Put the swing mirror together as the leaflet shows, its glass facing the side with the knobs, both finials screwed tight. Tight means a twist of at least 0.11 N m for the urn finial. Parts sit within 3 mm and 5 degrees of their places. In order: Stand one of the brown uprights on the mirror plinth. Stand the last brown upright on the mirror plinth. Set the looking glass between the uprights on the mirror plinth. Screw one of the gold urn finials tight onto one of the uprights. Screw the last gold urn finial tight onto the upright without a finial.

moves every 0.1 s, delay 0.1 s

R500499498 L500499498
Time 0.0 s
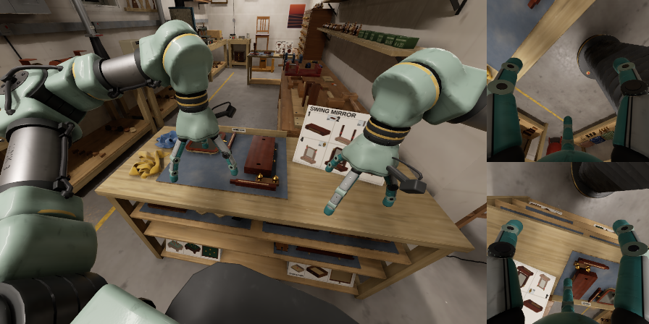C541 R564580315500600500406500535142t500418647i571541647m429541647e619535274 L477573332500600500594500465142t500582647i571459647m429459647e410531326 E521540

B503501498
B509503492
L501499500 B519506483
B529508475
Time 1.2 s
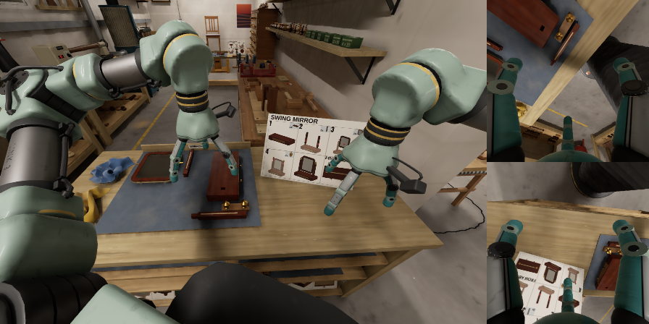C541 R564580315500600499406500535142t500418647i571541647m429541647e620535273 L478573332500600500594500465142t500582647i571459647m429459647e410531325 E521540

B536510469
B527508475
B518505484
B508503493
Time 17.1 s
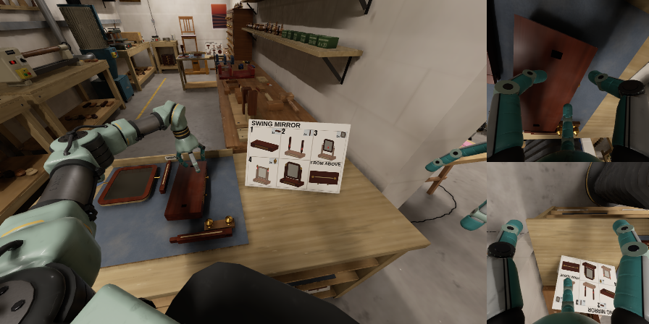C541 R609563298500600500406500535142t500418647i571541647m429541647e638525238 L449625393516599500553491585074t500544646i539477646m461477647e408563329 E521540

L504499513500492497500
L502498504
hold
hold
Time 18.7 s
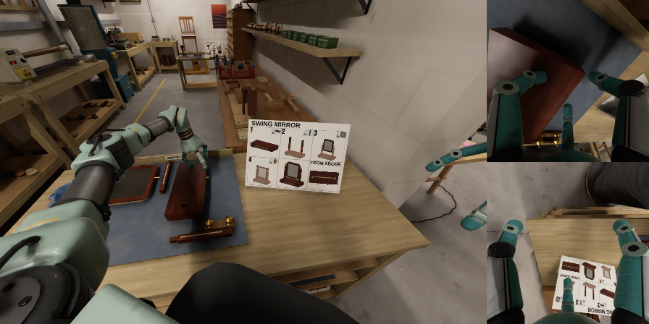C541 R608563298500600500406500535142t500418647i571541647m429541647e638525238 L451632401521598502540489591073t500544646i538477646m461477647e416568333 E521540

Li502501501
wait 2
L502500499i503501501
L505500499
L510501500i503501501
L515501500
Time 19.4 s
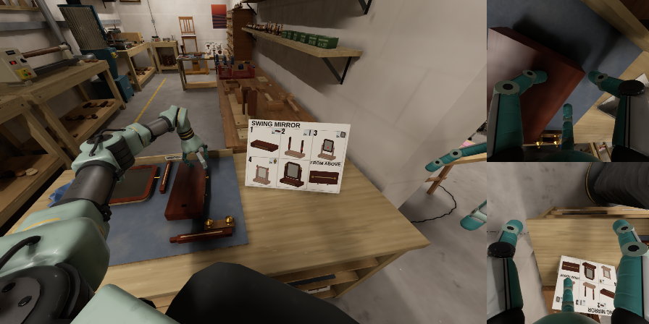C541 R609563299500600500406500535142t500418647i571541647m429541647e638525238 L452632401521598502540490591074t500544646i540476646m461477647e417568333 E521540

L518500500
L520500500i497505501
L522500500i492508501
L523500500i488510500
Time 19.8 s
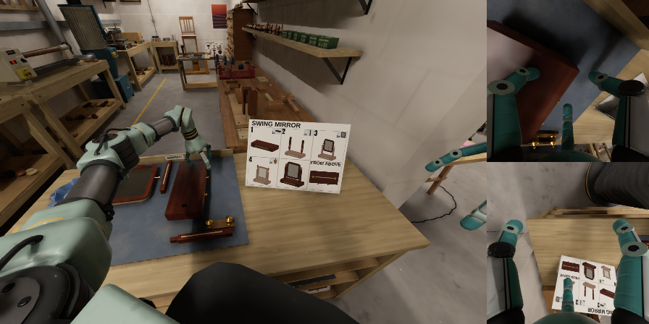C541 R609563299500600500406500535142t500418647i571541647m429541647e638525238 L456632401520598502540490591082t500544646i549471647m461477647e419568334 E521540

L522499500i485511500
L521499500i482512499
L516499499i480512499
L511498499i480512498
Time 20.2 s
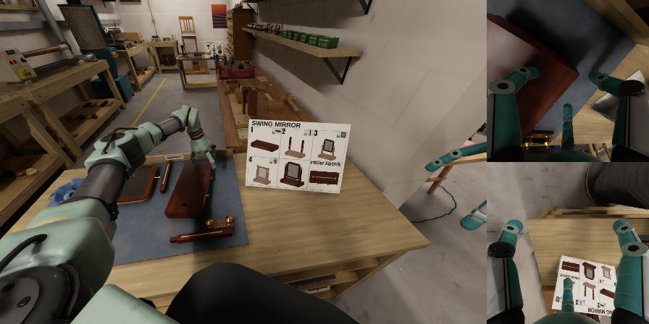C541 R609563299500600500406500535142t500418647i571541647m429541647e638525238 L462632402520598502540490591080t500544646i548473647m461477647e423568335 E521540

L504495498i481512498
L500491498i484510497
L497483497
L497477497i492505497
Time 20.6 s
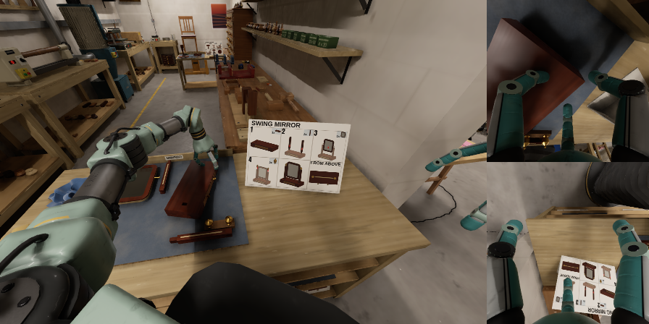C541 R608563298500600500406500535142t500418647i571541647m429541647e638525238 L463631402521598502540490591068t500544646i532482646m461477647e423567335 E521540

L497476498i498501499
L498480498i508494502
L499487499i511493502
L500493498t500501500i509494501
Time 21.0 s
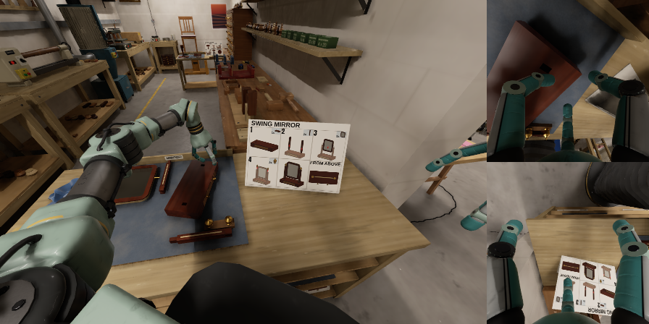C541 R608563298500600500406500535142t500418647i571541647m429541647e638525238 L462624401521598502540489591068t500544646i532482646m461477647e421564335 E521540

hold
L500498498i502498500
hold
hold
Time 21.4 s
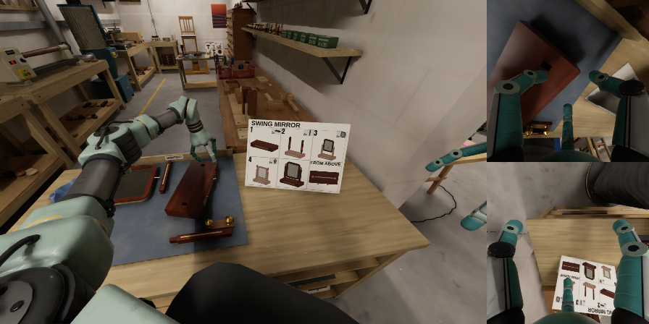C541 R608563298500600500406500535142t500418647i571541647m429541647e638525238 L462623401521598502540489591074t500545646i538478646m461477647e421563335 E521540

L499499492
L498499485
L496500471
L496500460
L494500449
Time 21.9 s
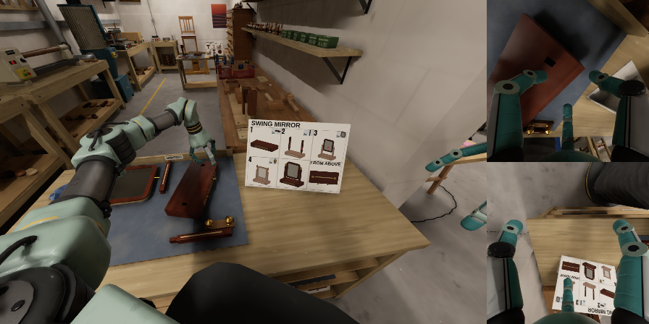C541 R608563298500600500406500535142t500418647i571541647m429541647e638525238 L462624397521598502540489591074t500545646i538478646m461477647e416564333 E521540

L494500442
L493500439
L494501438
L493501438
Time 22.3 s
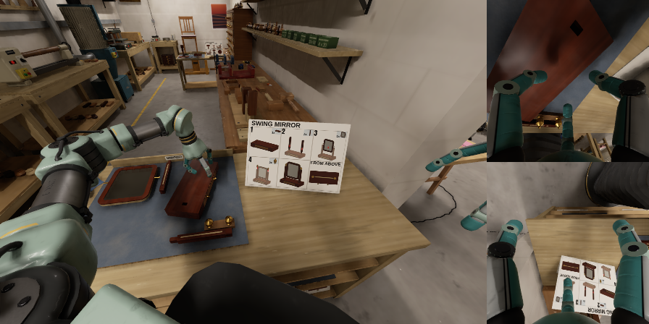C541 R609563298500600500406500535142t500418647i571541647m429541647e638525238 L460624376521598503540489591074t500545646i538478646m461477647e397565321 E521540

L493502439
L494501443
L495501448
L496500460
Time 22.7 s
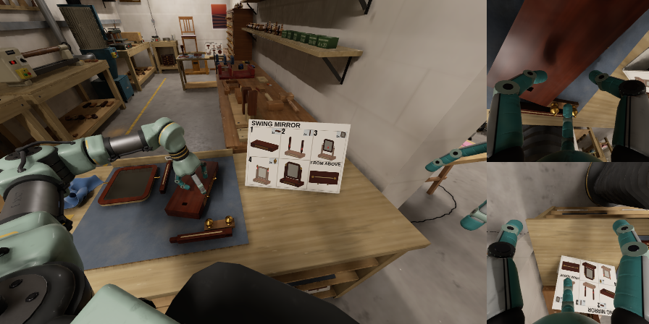C541 R609563299500600500406500535142t500418647i571541647m429541647e638525238 L458625356521598503540489591074t500545646i538478646m461477647e387565312 E521540

L497500472
L498499485
hold
L500499497500501500500
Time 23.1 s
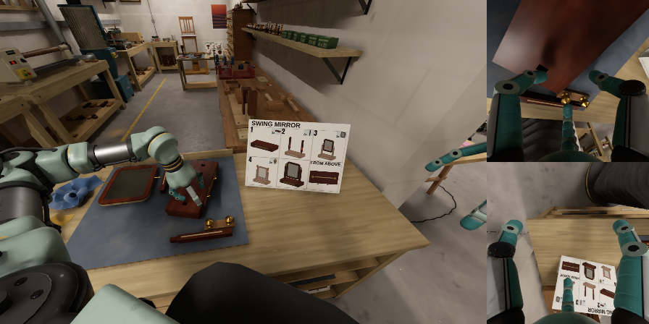C541 R609563299500600500406500535142t500418647i571541647m429541647e638525238 L457626347521598502540489591074t500545646i538478646m461477647e384564308 E521540

hold
hold
L500500499
L500503499
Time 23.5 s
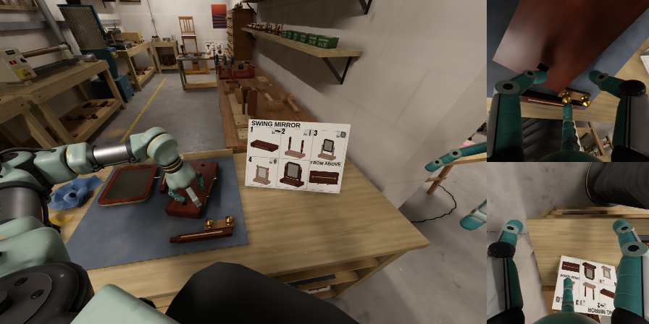C541 R609563299500600500406500535142t500418647i571541647m429541647e638525238 L457626347521598502541489591074t500545646i538478646m461477647e384564308 E521540

L500507500
L500510500
L500512499
L501512499
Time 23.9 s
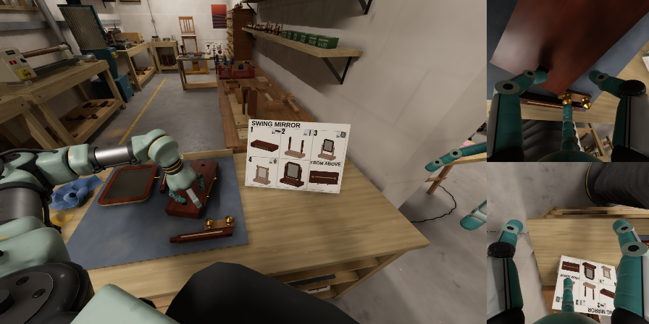C541 R609563299500600500406500535142t500418647i571541647m429541647e638525238 L457628347521598502541489591074t500545646i538478646m461477647e384565308 E521540

L501509499
L500506499
hold
Li501500501
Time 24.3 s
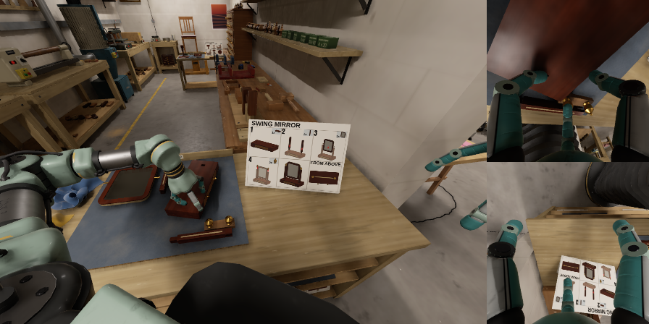C541 R609563299500600500406500535142t500418647i571541647m429541647e638525238 L457632347521598502541489591074t500545646i538477646m461477647e385566309 E521540

Li502500501
hold
Li503499501
L501500499
L503500499
L505500499i503499501
L510501500i503499501
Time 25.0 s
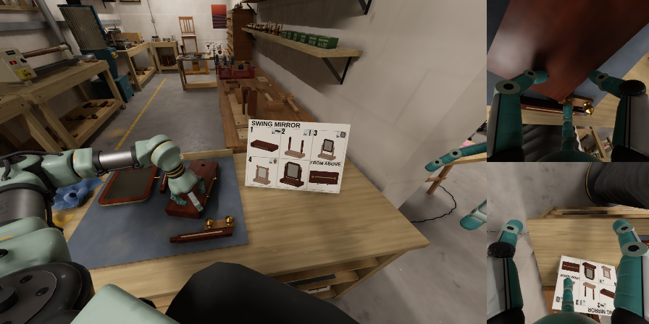C541 R609563299500600500406500535142t500418647i571541647m429541647e638525239 L457632347521598502541489591074t500545646i539478646m461477647e385567309 E521540

L514501500
L517500501
L518500501i496503501
L520500501i492506501
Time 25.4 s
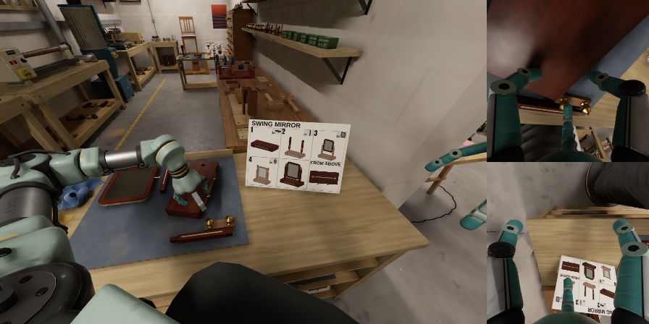C541 R609563299500600500406500535142t500418647i571541647m429541647e638525239 L461632347520598502541490591081t500545646i547472647m461477647e387567312 E521540

L521500501i486509500
L521500501i483512500
L521500501i480514499
L521499501i480515499
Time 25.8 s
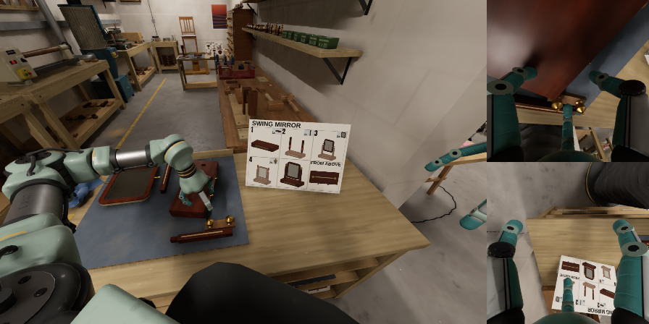C541 R609563299500600500406500535142t500418647i571541647m429541647e638525239 L467632348520598502541490591083t500545646i549470647m461477647e393569316 E521540

L521498502i480516498
L519498502i482515497
L516497502i486513497
L511497501
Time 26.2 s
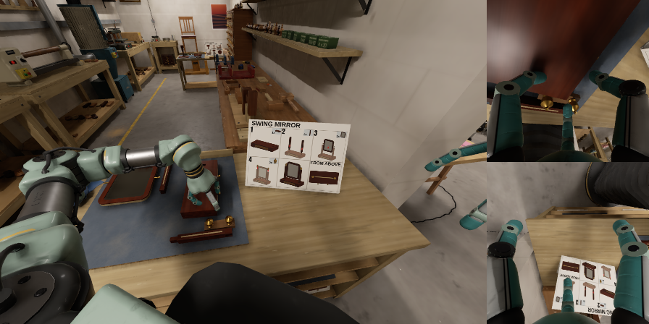C541 R609563299500600500406500535142t500418647i571541647m429541647e638525238 L473633348521598501541490591071t500545646i534478646m461477647e396571319 E521540

L506495500i494509498
L501493500i496507498
L497490500i498505499
L495485499i501503500
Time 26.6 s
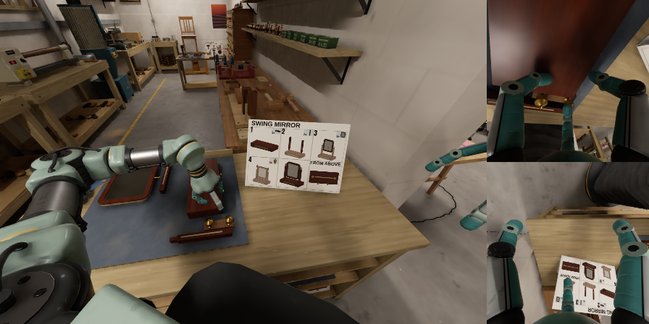C541 R609563299500600500406500535142t500418647i571541647m429541647e638525238 L475632348521598502541489591067t500545646i530484645m461477647e397571320 E521540

L495480499i504501500e498487500
L497478498i507494501
L498481499i507492501
L499488499i506493501
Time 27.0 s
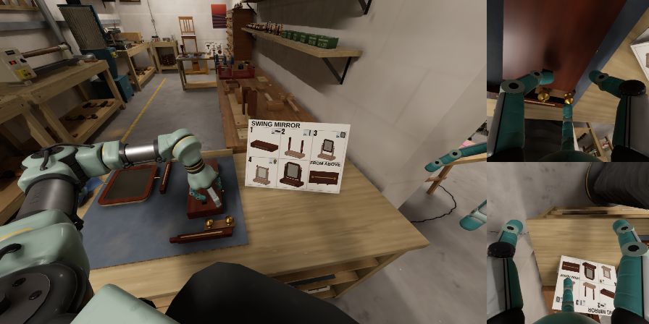C541 R609563299500600500406500535142t500418647i571541647m429541647e638526238 L473626348521598502541489591070t500545646i534483646m461477647e395567319 E521540

L499494499
L500497499
hold
hold
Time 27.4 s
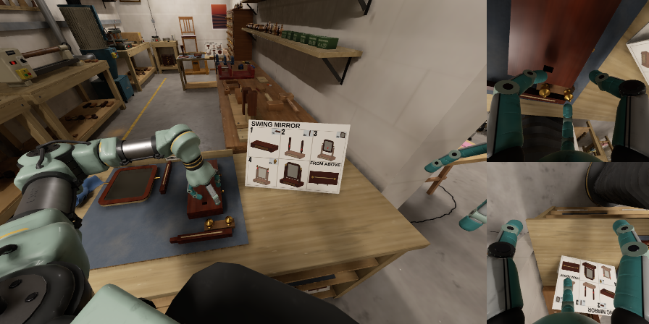C541 R609564299500600500406500535142t500418647i571541647m429541647e638526238 L473624348521598502541489591074t500545646i539478646m461477647e395566319 E521540

L494498501500501501500t500492500i493504500m507504500
L487497505500503502500t500497500i496502500m504503500
L474496511501505503500t500486497i482511495m519511495
L463495515501508504500t500496500i496502500m504503500
L452495519501510505500t500497501i498501501m502501501
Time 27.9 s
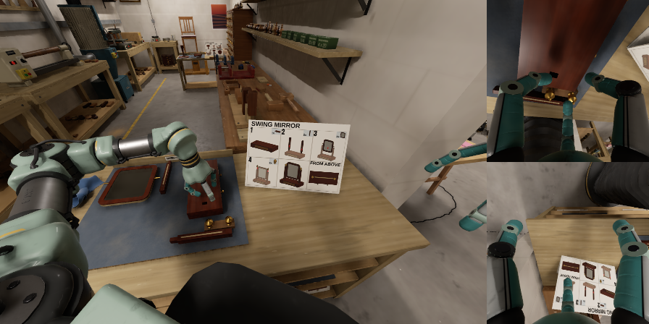C541 R609564299500600500406500535142t500418647i571541647m429541647e638526238 L465623351518598502546490588048t500534645i527485644m474485645e392564317 E521540

L446495522501511505500t500496500i495503500m505503499
L444497523502512506500t500483495i479512492m521512491
L444501523501512506500t500500501i502499501m498499501
L445507522501512506500
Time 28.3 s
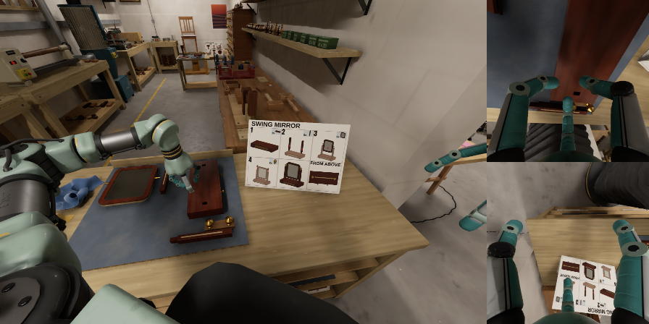C541 R609563299500600500406500535142t500418647i571541647m429541647e638526238 L449623358513599501557492582027t500525644i517490642m483490642e388562313 E521540

L446514522501511506500t500509503
L447520522501511506500
L448522522501511506500
L451522520501511506500
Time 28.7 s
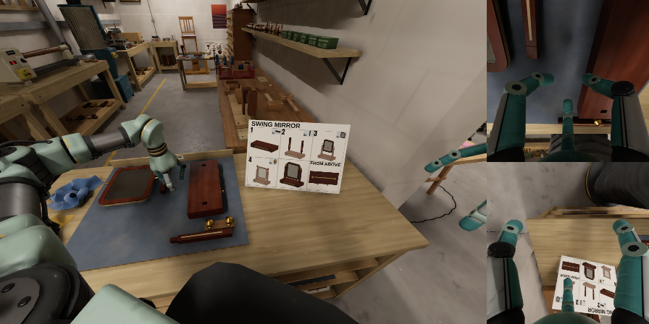C541 R609564299500600500406500535142t500418647i571541647m429541647e638526238 L427629367506600500569496572052t500534647i529483647m471483647e385562309 E521540

L456520517501510505500
L467515513501507504500
L477510509500505503500
L488504504
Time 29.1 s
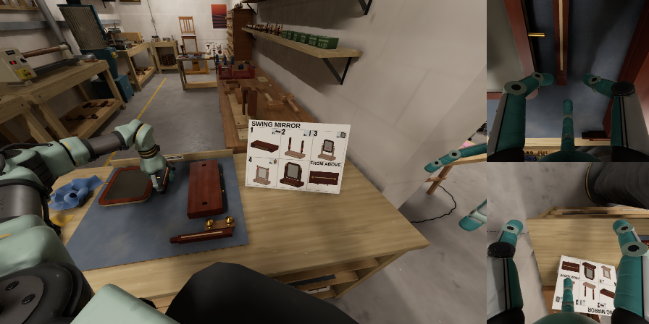C541 R609563299500600500406500535142t500418647i571541647m429541647e638526238 L414636373501600500576500565052t500534647i530483647m471483647e385563309 E521540

L495501501
hold
hold
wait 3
L501498499
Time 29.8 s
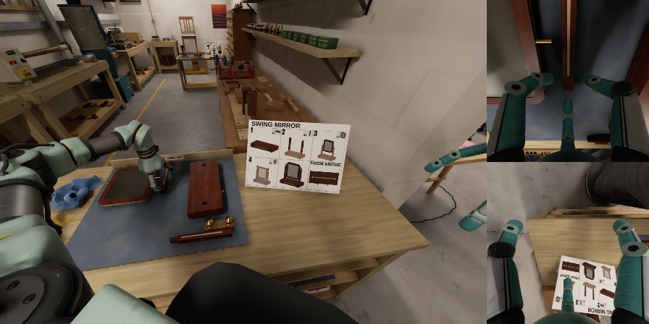C541 R609564299500600500406500535142t500418647i571541647m429541647e638526238 L413636373500600499577500564052t500534647i530483647m471483647e385563309 E521540

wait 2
L501501499
L501505499
L502511498501500500500
L501515498
L501516498
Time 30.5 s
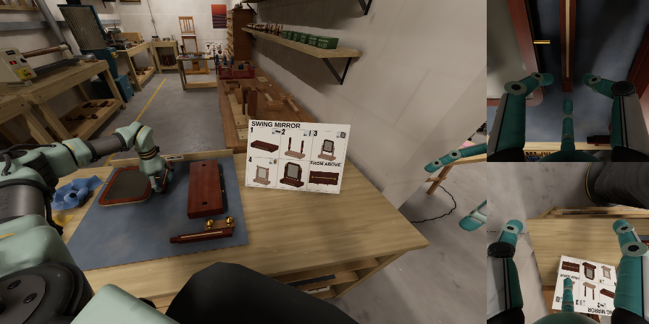C541 R609564299500600500406500535142t500418647i571541647m429541647e638526238 L413638373500600500577500564052t500534647i530483647m471483647e385564310 E521540

L500515499
L500511499
L500507499
hold
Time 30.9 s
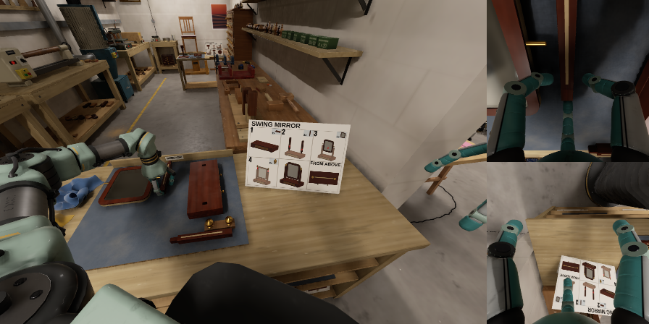C541 R609564299500600500406500535142t500418647i571541647m429541647e638526238 L413644373500600500577500564052t500534647i530483647m471483647e386566310 E521540

hold
hold
Lt500490500i494503500
L500499499t500493502i495502502
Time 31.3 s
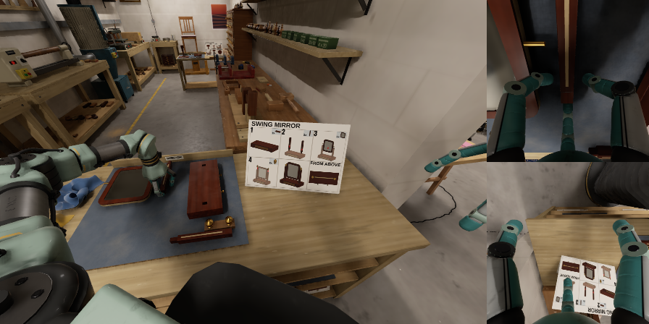C541 R609564299500600500406500535142t500418647i571541647m429541647e638526238 L413645373500600500577500564052t500534647i530483647m471483647e386567310 E521540

Lt500489500i490506497
Lt500488498i490506497
Lt500486496i490506496
Lt500487496i490506496
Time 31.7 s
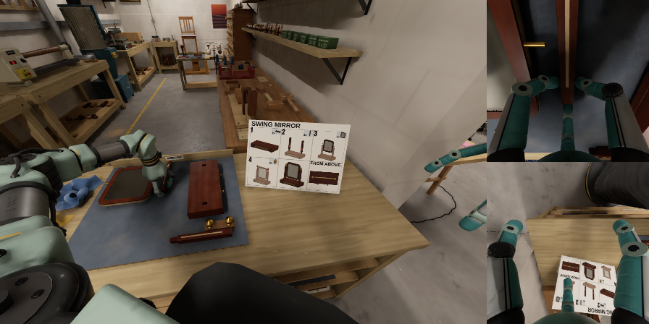C541 R609564299500600500406500535142t500418647i571541647m429541647e638526238 L413645373500600500577500564032t500517646i518489645m471483647e386567310 E521540

Lt500488496i490506495
Lt500489497
Lt500489497
Lt500488496
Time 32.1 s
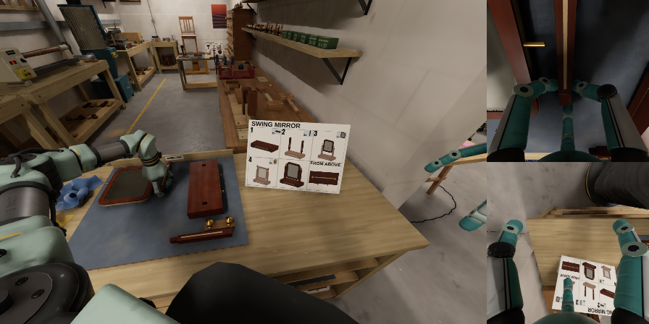C541 R609564299500600500406500535142t500418647i571541647m429541647e638526238 L413645373500600500577500564029t500513646i516486645m471483647e386567310 E521540

Lt500488495
Li492511495
hold
L501497499
L501493499
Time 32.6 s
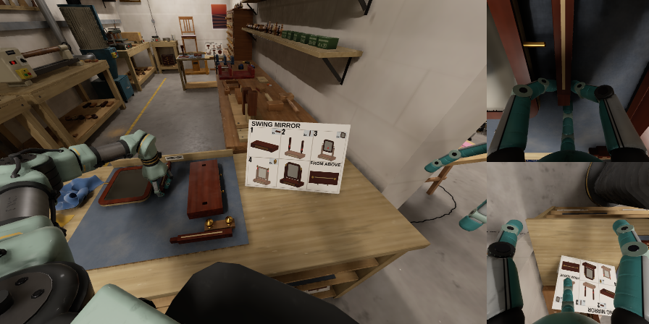C541 R609564299500600500406500535142t500418647i571541647m429541647e638526238 L413645373500600500577500564029t500511646i517485645m471483647e386567310 E521540

L500487500501501501500
L500477502503501501500
L499468504504500501500
L499460507504500500500
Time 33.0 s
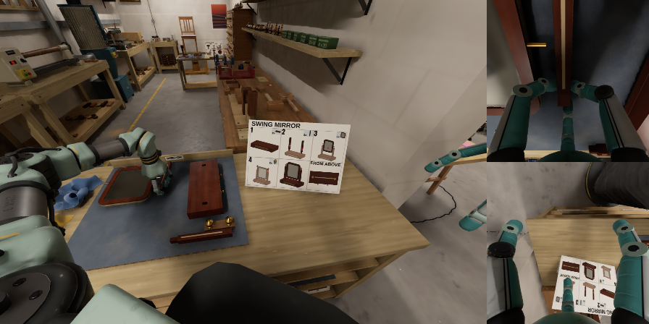C541 R609564299500600500406500535142t500418647i571541647m429541647e638526238 L413641374499600502577499563029t500511646i517485645m470483647e385564309 E521540

L498456510505500501500
L498454515505500501500
L497455519505500501500
L497457523505500501500
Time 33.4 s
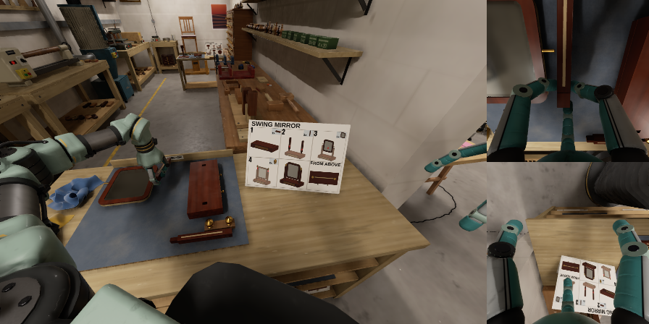C541 R609563299500600500406500535142t500418647i571541647m429541647e638526238 L412628378499600507577497563030t500510646i517485645m469482647e384561309 E521540

L496461527506500501500m503502500
L496465531505500501500m501501500
L495467533505500501500
L495470536505500501500
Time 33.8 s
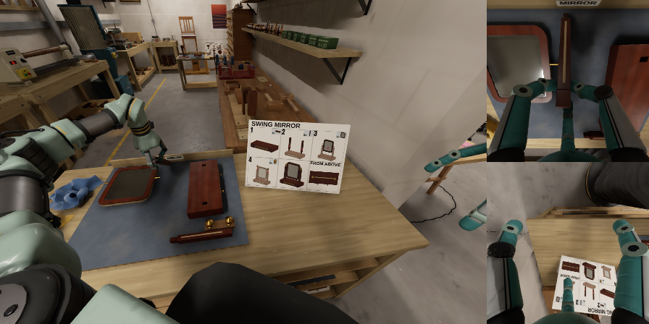C541 R609564299500600500406500535142t500418647i571541647m429541647e638526238 L411613389498599514577493563028t500509646i517485645m471483647e389556314 E521540

L495472536506500501500
L495473535506500501500
L496472531505500501500
L503469521504500501500
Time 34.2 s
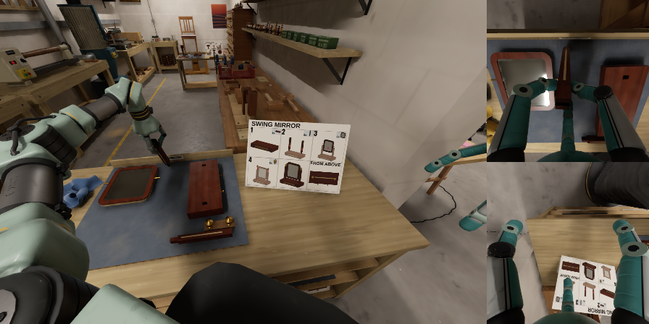C541 R609564299500600500406500535142t500418647i571541647m429541647e638526238 L409605400497598519577490563027t500508645i517486645m471483647e395554320 E521540

L512466510
L523464497
L530465490
L524474489
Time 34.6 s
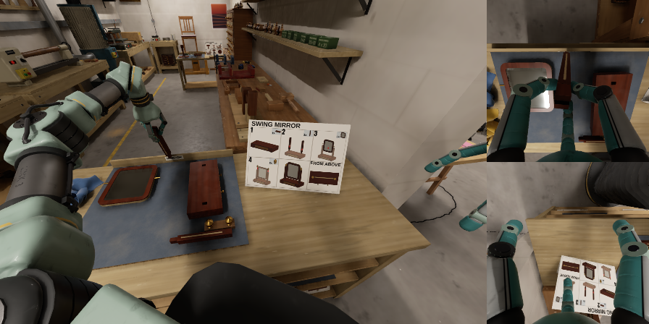C541 R609563298500600500406500535142t500418647i571541647m429541647e638525238 L413592405496597522578489562028t500508645i518486645m471483647e401547323 E521540

L511484494
L490497502
L476505508
L471509510
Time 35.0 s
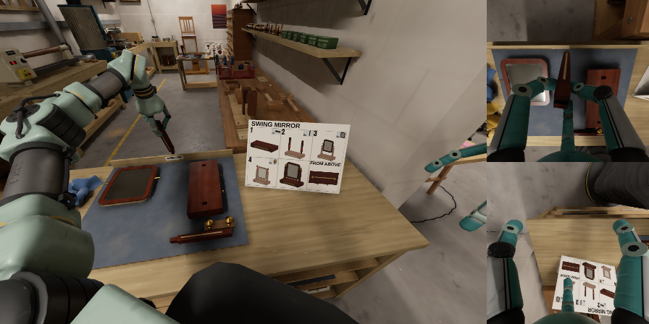C541 R609564298500600500406500535142t500418647i571541647m429541647e638526238 L415588405496597522577489562029t500509645i519485646m471483647e401546324 E521540

L476507508
L486503504
hold
hold
